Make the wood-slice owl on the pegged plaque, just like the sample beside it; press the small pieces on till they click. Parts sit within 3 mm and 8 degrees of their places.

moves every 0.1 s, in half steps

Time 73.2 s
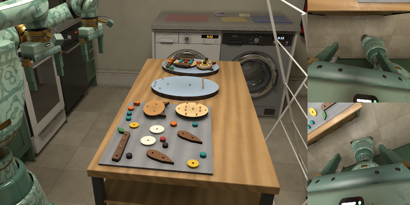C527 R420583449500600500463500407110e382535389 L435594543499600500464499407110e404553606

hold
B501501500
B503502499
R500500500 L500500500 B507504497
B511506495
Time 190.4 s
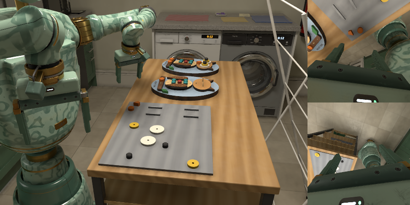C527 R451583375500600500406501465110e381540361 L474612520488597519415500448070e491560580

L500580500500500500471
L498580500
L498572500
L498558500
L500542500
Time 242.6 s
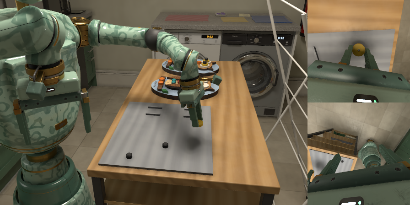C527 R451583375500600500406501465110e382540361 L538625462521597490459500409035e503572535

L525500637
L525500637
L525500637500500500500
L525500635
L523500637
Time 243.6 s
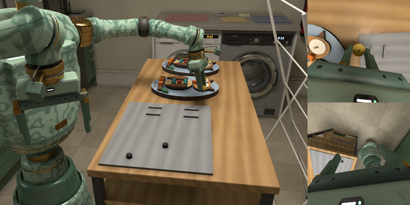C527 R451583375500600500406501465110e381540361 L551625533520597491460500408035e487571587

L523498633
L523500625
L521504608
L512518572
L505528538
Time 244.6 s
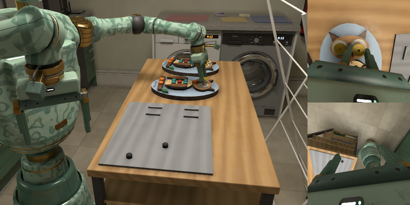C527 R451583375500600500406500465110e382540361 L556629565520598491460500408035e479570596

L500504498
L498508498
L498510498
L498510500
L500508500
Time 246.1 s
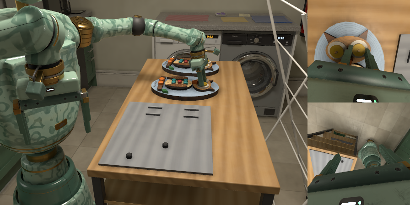C527 R451583375500600500406500465110e382540361 L556635564521597491460500408035e479572595

L500502500500500500507
hold
L498480500
L496450496
L485442466500500500500
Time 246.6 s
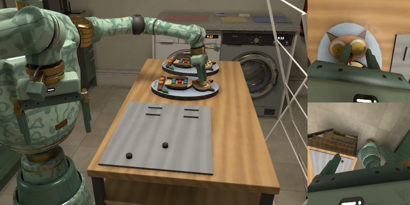C527 R451583375500600500406500465110e382540361 L556629563521597491460500408042e479571596

L466462423502500504500e510488492
L455484391502500506500e522494479
L451494377502500508497e529500469
L447498379502500508500
L447498379502502508500
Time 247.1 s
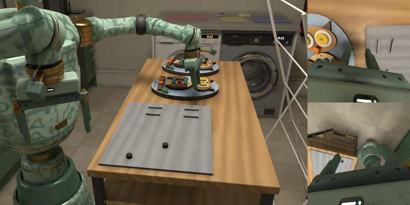C527 R451583375500600500406500465110e382540361 L544626534516599493460500408039e484570590

L447500377502502508500
L449500375502500508500
L447500375502500506500
L447500377502500506497
L447498379502500508500
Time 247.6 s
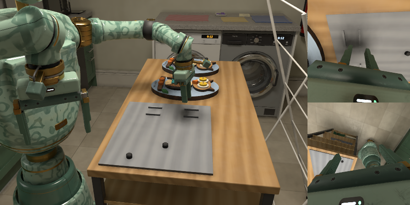C527 R451583375500600500406500465110e382540361 L532626505510599496460500408036e496571572

L447498377502500508500
L447498377502500508500
L445498377502500508500
L445498377502500506500
L447500381500500506500
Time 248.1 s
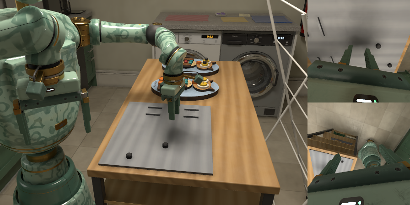C527 R451583375500600500406500465110e382540361 L517626469503600500460501408036e503570543

L453508393500500506500
L464518417500500504500
L475532447500500504500
L487542476
L498536494
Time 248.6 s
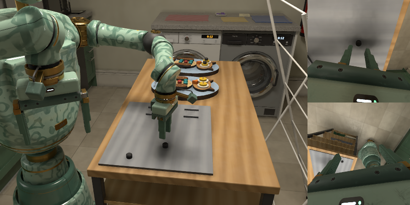C527 R451583375500600500406500465110e382540361 L510633453500600501460500408036e501573523

L500516500
hold
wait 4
L500500502
hold
hold
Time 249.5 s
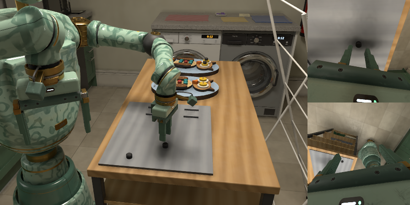C527 R451583375500600500406500465110e382540361 L510635453500600500460500408036e501575524

L500502500
L500518502
L500534502
L500538502
L500532500
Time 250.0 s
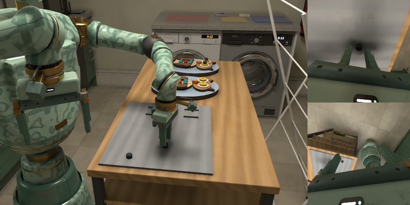C527 R451583375500600500406500465110e382540361 L510639453500600500460500408036e500578524

L500522500
L498512500500502498464
hold
L498500502500500500500
hold
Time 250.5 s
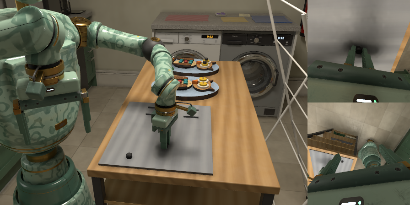C527 R451583375500600500406500465110e382540361 L510644453500600500460500409019e500580523

L500494502
L500466500
L502436504
L511418528
L521416559
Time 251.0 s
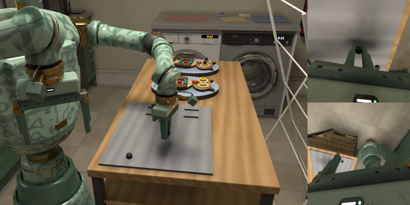C527 R451583374500600500406501465110e382540361 L511633455501600500460500408019e501573526

L534444591
L545478615500500500500
L549496625
L549500627
L549500627
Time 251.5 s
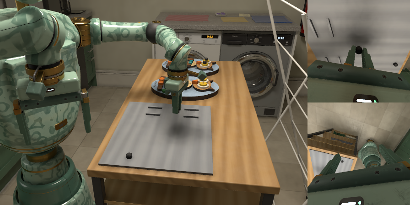C527 R451583375500600500406500465110e382540361 L521625480500600499460499408019e502569553

L549498627
L547500625
L547500625
L547498625
L547498625
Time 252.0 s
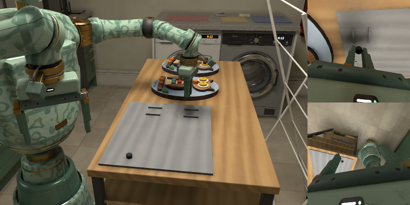C527 R451583375500600500406501465110e382540361 L535625517500600499460499408019e494570576

L547498625
L547498623
L547500623
L547500625
L547498625
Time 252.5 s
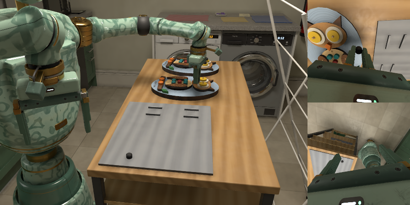C527 R451583375500600500406501465110e381540361 L547625550499600499460499408019e486570588

L547498623
L545500615
L538504601
L526518571
L515530536
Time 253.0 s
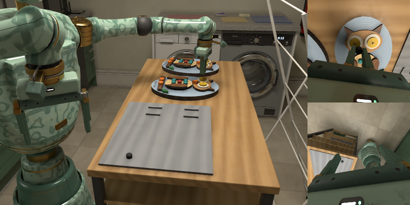C527 R451583375500600500406501465110e382540361 L558626578499600499460499408019e486571587

L506522512
L502508502
hold
hold
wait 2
L498498498
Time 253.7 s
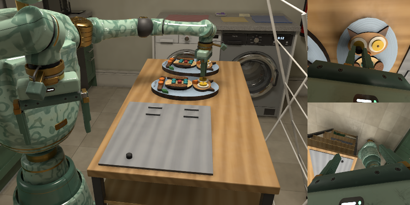C527 R451583375500600500406500465110e382540361 L559629579500600500460500408019e487572586

L498500496
hold
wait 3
L500500502
L500502502
L500506502
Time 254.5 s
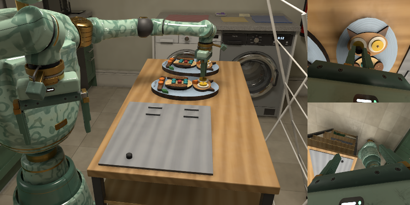C527 R451583375500600500406500465110e382540361 L559630579500600500460500408019e487572586

L498508502
L498510500
L500510500
L500510500
L500510500
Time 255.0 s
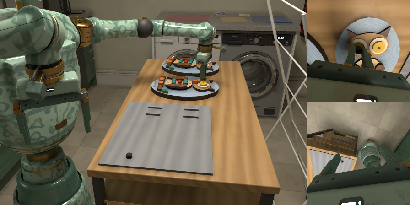C527 R451583375500600500406500465110e382540361 L559632579500600500460500408019e487573586

L498510500
L498514500
L498518500
L500518500
hold
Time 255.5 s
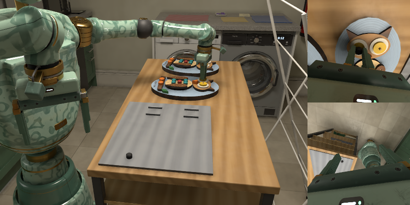C527 R451583375501600500406501465110e382540361 L558633579501600500460500408020e487573586

hold
L500504500
L498500500500500500510
L500498500500500500509
hold
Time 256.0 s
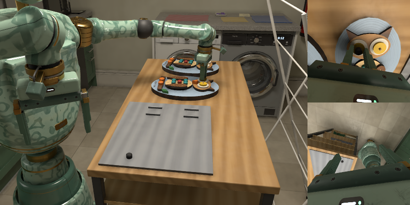C527 R451583375500600500406500465110e382540361 L559634579500600500460500408028e487573586

hold
L498496500
L498488500
L500478500
L500472500
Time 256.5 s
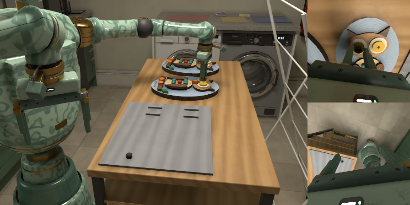C527 R451583375500600500406500465110e382540361 L559630579500600500460500408028e487572586

L500476500
L500484500
hold
hold
L498498500500500500472
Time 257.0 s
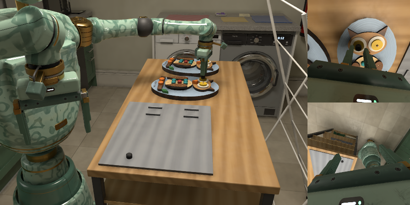C527 R451583375500600500406500465110e382540361 L559628579500600500460500408028e487571586

hold
hold
L500500500
L500502500
L500508500
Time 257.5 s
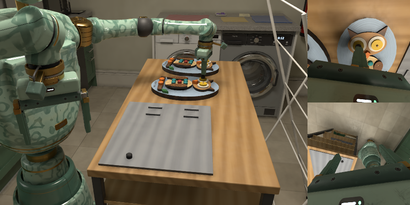C527 R451583375500600500406500465110e382540361 L559628579500600500460500408000e487571586

L498512500
L498512500
L498510502
L500512502
L500516500
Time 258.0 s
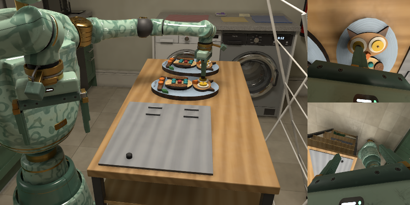C527 R451583374501600500406501465110e382540361 L559630579501600500460500408000e487572586

L500520500
L500524502
hold
hold
hold
L500510502
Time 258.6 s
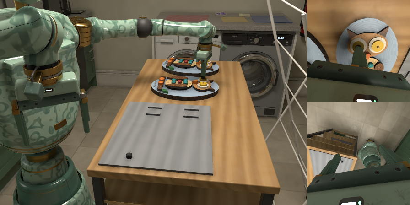C527 R450583374501600500406501465110e382540361 L559630579501600500460500408000e487572586

L498496500
L496472496
L490448482500500500510
L469458447500500500507e484478520
L448484411500500500508
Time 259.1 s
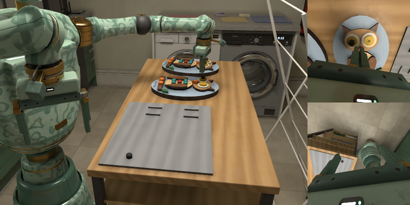C527 R451582375500600500406500465110e382540361 L554623571500600500460500408004e485569589

L437500392
L435502386500500500504
L435502386
L435502384498500502500
L435502384
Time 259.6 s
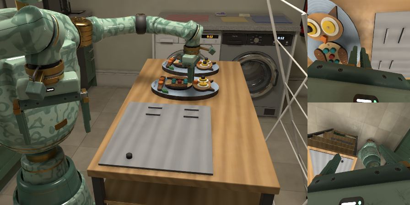C527 R451583375500600500406500465110e382540361 L539624545501600501460501408010e484569590

L433502384498500502505
L433502384
L433502384498500502503
L433500384e539498439
L433500384498502500503e540494429
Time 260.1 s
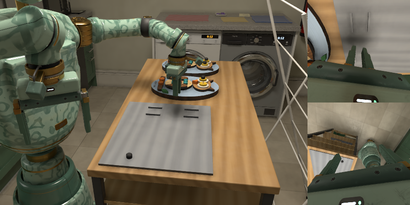C527 R451583375500600500406500465110e382540361 L520624511500600500460500408021e492570579

L433502386
L433502386500500502503
L435500386
L433502384498500502503
L433502384
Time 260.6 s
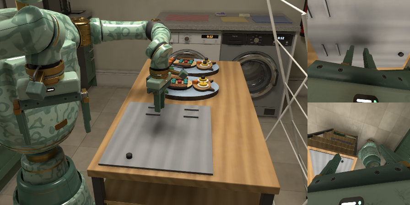C527 R451583375500600500406500465110e382540361 L503625480500600500460500408027e501569555

L433500388498500500503
L433500386
L435500388e493504382
L435500388
L437504393498500502504
